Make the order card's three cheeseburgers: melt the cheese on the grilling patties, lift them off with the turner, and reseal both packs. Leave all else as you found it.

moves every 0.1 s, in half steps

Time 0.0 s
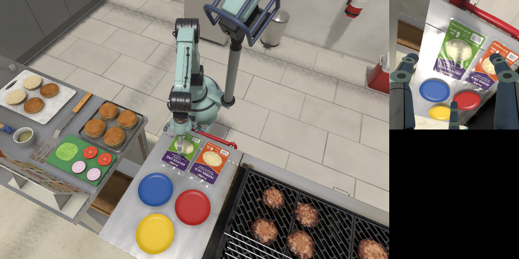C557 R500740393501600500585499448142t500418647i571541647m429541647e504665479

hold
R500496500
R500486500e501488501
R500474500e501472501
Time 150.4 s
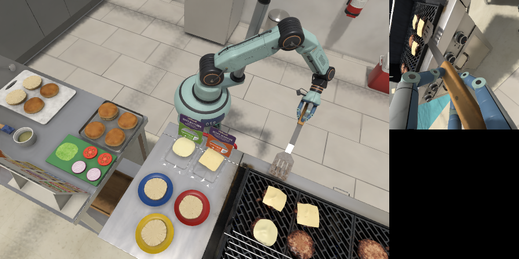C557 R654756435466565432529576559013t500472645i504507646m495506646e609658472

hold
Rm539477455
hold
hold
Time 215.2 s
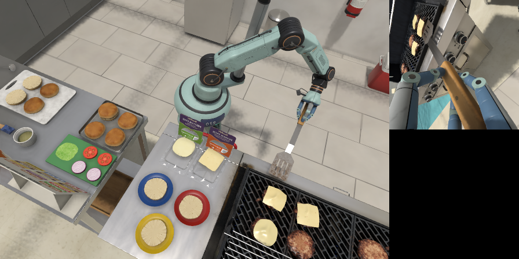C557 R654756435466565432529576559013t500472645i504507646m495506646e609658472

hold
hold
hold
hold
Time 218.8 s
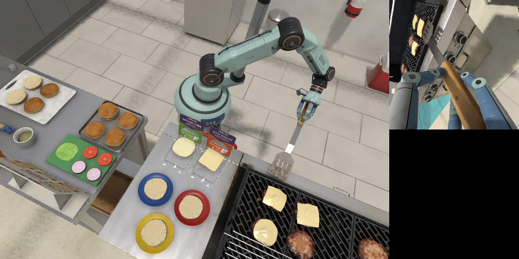C557 R654756435466565432529576559013t500472645i504507646m495506646e609658472

hold
hold
hold
hold
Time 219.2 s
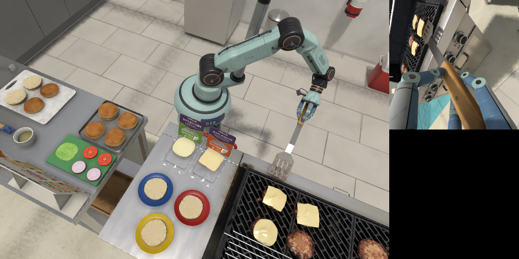C557 R654756435466565432529576559013t500472645i504507646m495506646e609658472

hold
hold
hold
hold
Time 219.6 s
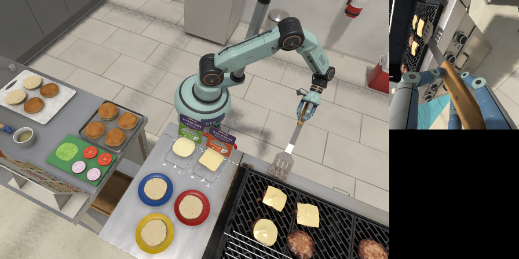C557 R654756435466565432529576559013t500472645i504507646m495506646e609658472

hold
hold
hold
hold
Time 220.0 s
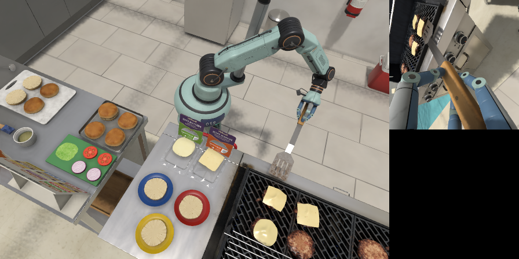C557 R654756435466565432529576559013t500472645i504507646m495506646e609658472

hold
hold
hold
hold
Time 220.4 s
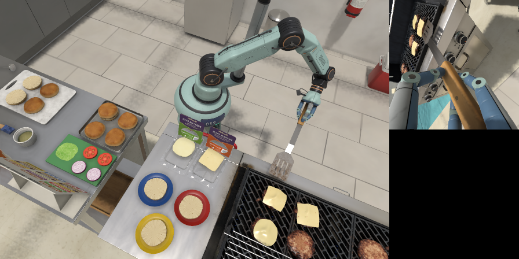C557 R654756435466565432529576559013t500472645i504507646m495506646e609658472

hold
hold
hold
hold
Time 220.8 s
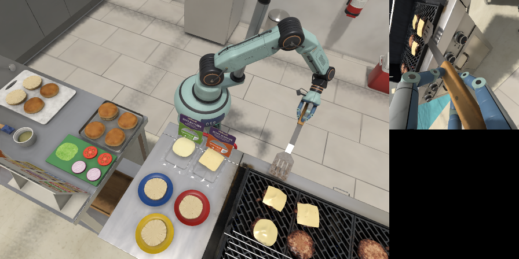C557 R654756435466565432529576559013t500472645i504507646m495506646e609658472

hold
hold
hold
hold
